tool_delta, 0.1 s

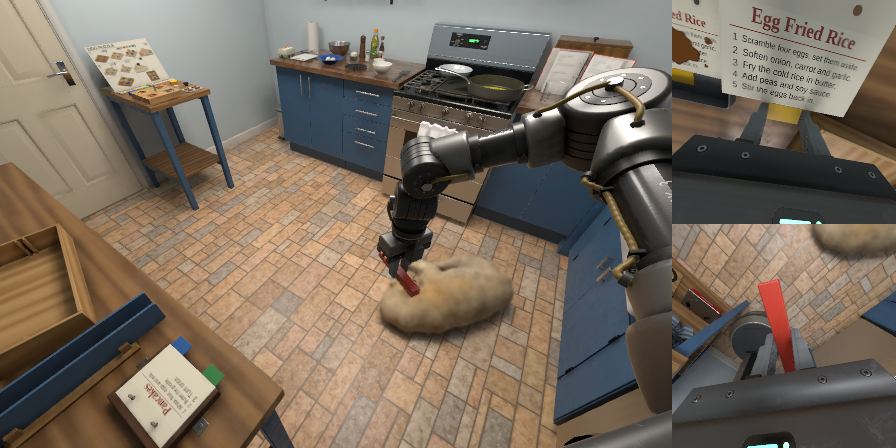R 150 535 423, 0 100 0, 90 0 43, 21. L -851 556 -2, 0 100 1, -82 0 57, 43. Base. Camera 658, 0 67 74, 100 0 0

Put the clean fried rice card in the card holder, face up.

R500500500500500500479 L455474489500500500490 B500500500
